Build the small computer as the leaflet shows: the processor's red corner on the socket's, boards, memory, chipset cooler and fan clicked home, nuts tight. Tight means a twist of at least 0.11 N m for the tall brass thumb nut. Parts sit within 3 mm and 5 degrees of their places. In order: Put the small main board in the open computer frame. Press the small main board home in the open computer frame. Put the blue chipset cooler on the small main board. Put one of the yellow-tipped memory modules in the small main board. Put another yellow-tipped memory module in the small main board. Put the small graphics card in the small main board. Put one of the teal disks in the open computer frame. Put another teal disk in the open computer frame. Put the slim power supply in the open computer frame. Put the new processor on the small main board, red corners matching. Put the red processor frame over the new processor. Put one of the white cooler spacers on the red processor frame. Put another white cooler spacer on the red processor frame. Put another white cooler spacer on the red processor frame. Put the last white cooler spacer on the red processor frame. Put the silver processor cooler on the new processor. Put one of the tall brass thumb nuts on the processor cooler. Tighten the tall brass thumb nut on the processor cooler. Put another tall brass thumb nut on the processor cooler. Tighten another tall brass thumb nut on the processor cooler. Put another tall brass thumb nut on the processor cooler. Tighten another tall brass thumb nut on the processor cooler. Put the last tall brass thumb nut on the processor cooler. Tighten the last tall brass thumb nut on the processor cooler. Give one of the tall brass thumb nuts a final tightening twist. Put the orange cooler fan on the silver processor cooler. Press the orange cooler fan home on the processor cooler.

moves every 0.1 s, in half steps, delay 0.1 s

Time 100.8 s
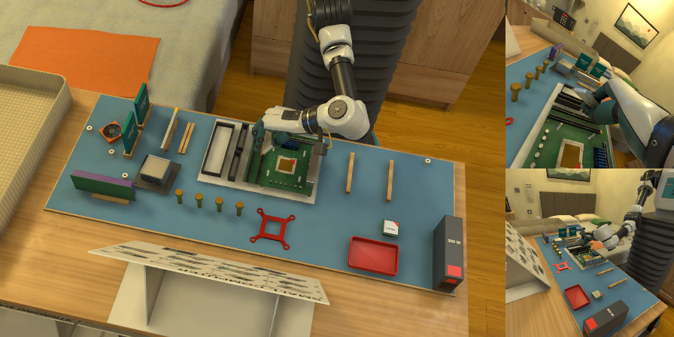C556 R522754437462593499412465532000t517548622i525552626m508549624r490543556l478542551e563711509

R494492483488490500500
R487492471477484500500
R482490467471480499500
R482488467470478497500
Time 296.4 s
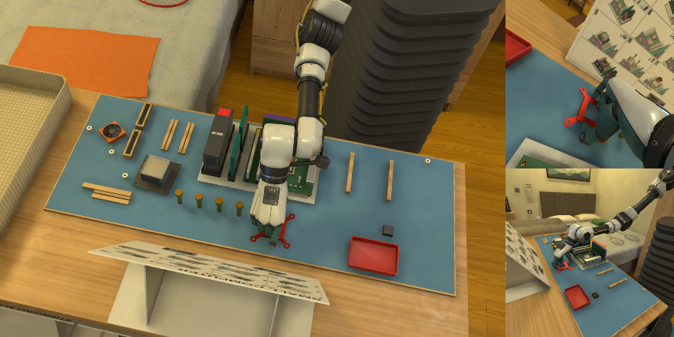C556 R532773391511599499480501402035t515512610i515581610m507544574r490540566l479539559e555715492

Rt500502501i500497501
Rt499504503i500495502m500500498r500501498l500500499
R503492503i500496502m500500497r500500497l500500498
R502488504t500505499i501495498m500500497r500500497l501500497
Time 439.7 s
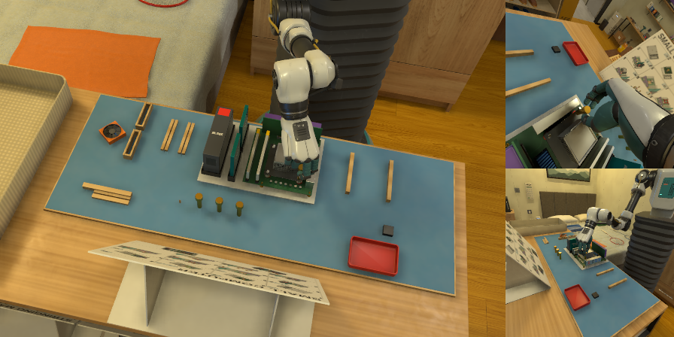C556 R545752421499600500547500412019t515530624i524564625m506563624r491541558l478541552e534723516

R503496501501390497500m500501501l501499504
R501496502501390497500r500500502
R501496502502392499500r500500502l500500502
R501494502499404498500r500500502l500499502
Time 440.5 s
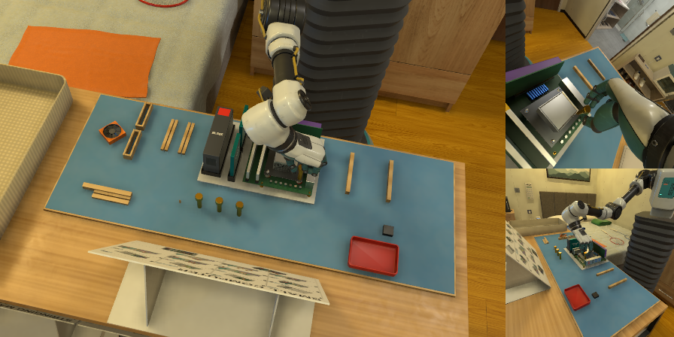C556 R545752421500600500597500524020t514529624i524564625m506565625r490540565l478539559e534697489

R502496504500496500500
hold
hold
R502496504
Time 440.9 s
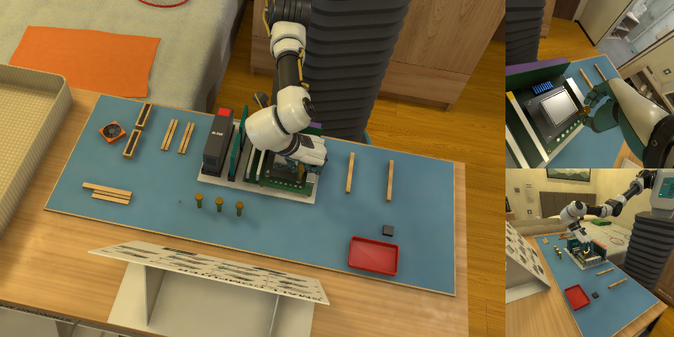C556 R545752421500600500596500528020t514529624i524564625m506565625r490540566l479539559e534696488

hold
hold
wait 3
R500496504
hold
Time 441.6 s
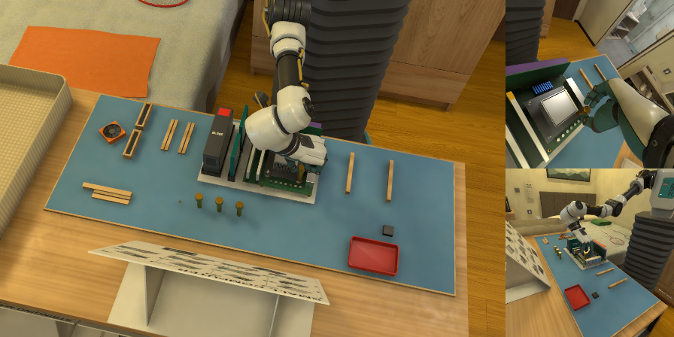C556 R545752421500600500596500528020t514529624i524564625m506565625r490540566l479539559e534696488

hold
hold
R503496501500502500500t501504501i500497501m500495500
R504496500500504500500
R503496503500504500500t500505500i500495500m500495500
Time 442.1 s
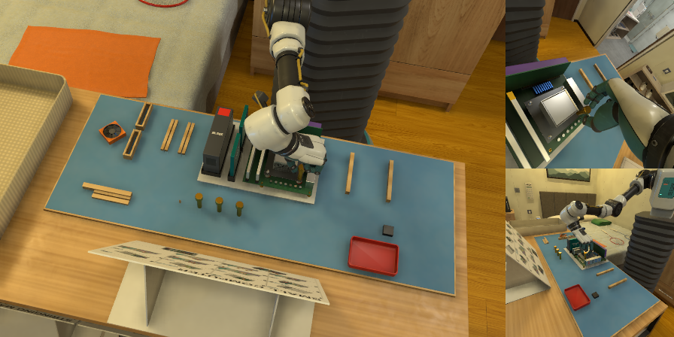C556 R545752421500600500596500527015t515532625i524562626m506561626r490540566l479539559e534696488

R503496503500504500500t500506500i500493500m500495500
R502496504500506500500t500502500m501495500
R502496504500510500500t501506498i499498499m500498499
R502498504501534502500t502516495i498494497m500494497r500500498l500501498
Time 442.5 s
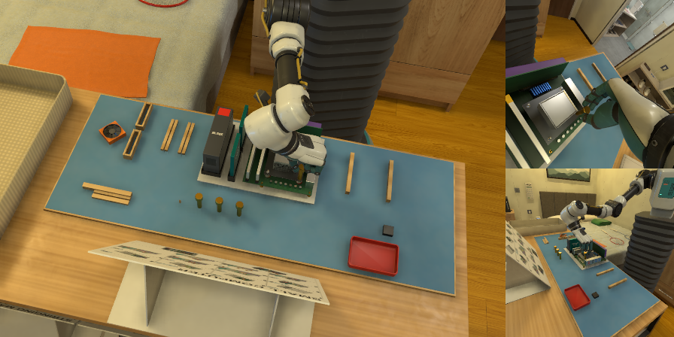C556 R545751421500600500597500523011t515532625i524559626m506558626r490540566l479539559e534698490

R502498504501560502500t503524490i498490495m499491494r500500497l500500497
R502496504500576500500t503526490i498488495m499489494r500500497
R502496504499584498500i498487495m499488494r500500497l501500497
R503496503497588499500r500500497
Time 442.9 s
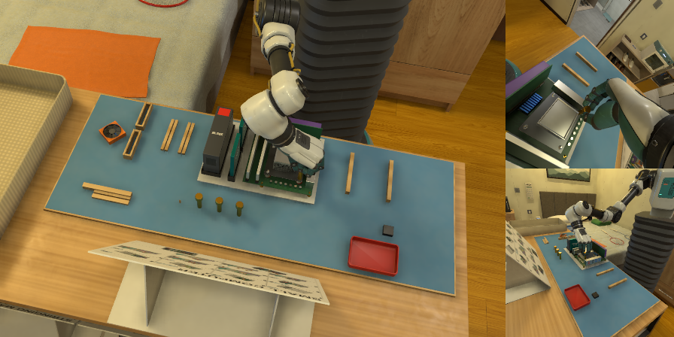C556 R545752421500600501597500474008t514535624i524559625m505558625r490540562l479539556e528712502

R503496503498588501500r500500497l501501498
R505496502500588500500t505524490r500500497l500500498
R505496502500588500500
R505496502500588500500r500501497l500500498
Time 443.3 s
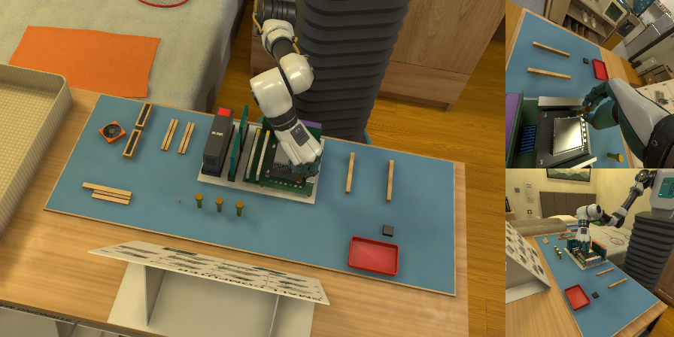C556 R545752421500600500563500422007t513535624i525558625m505557625r490540559l479540554e531722515

R505496502500584500500
R505496502501582502500
R504496500501580502500t506524490r500501499l500501499
R504496500501582502500
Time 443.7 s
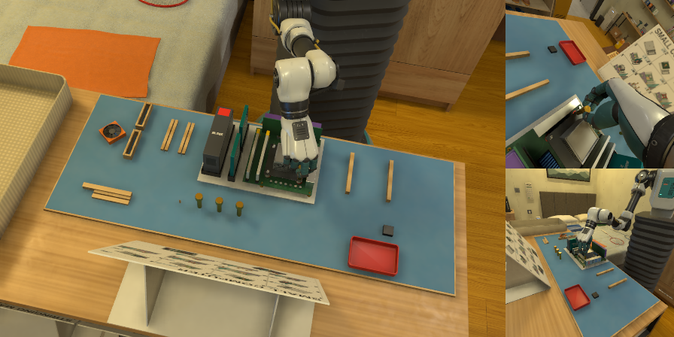C556 R545752422501600500510500400007t514535624i525558625m505557625r490541557l479540552e544726521

R504496500501582502500
R504496500501582502500i496487495m500490495r499501499l500501499
R504496500501580502500
R504494498501558502500
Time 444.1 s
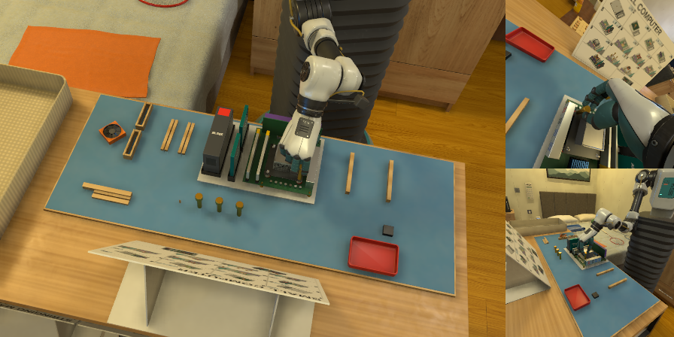C556 R545752422501600500454500411008t514536624i524559626m505557625r490542556l478541551e556724521

R504494498501528502500
hold
hold
R502494499500484500500t505522492m500491496r500501500
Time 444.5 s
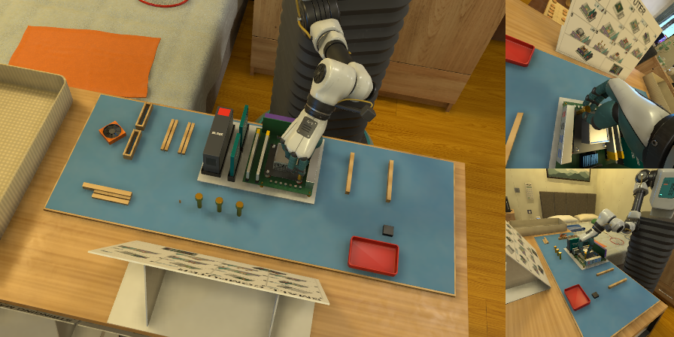C556 R545752422500600500443500418008t514535624i524559626m505557625r490542556l478542551e558723520

R502494499500464500500t502510497i499494498m500496498
R502496499500432500500t500499500i500501500m500501500r500499500
R502496499501406502500t499498500i500503500m500503500r500499500
R503496501500392500500t499496500i500505500m500505500
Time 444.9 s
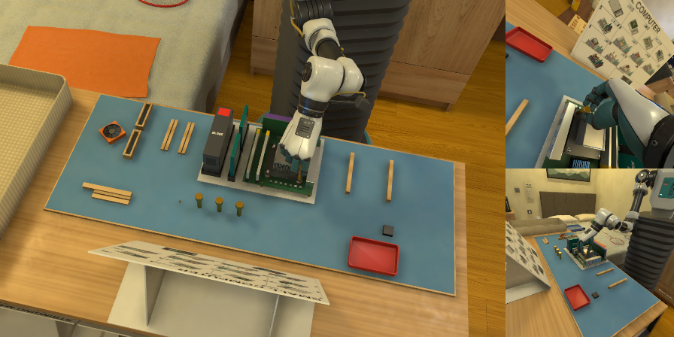C556 R545752421500600500482500402012t515533625i524561626m505558625r490542556l478542551e550726521

R503496501500392500500t500495499i500506499m501508500r500499502l500499501
R501498502500390500500t500495499i500504500r500499506l501498505
R501496502500390500500t501498500i500501500r500499505l500499504
R501496502501390497500l501498504
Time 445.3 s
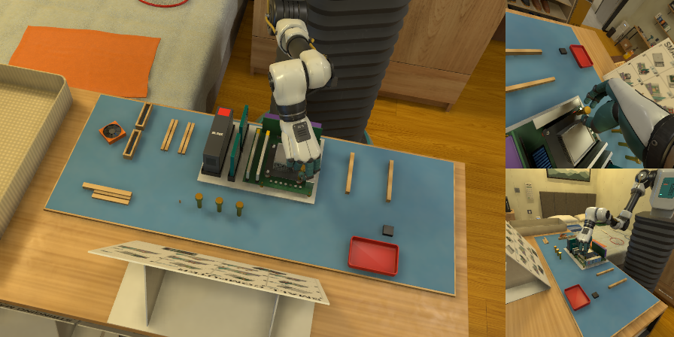C556 R545752421499600500556500417023t515528624i524566625m506565625r490541561l478540554e534723516

R501496502501390497500r500500502l501499504
R501496502502390499500r500500502l501500504
R501496502500392500500m501500500r500500502
R502496504501408497500r500500502l500500502
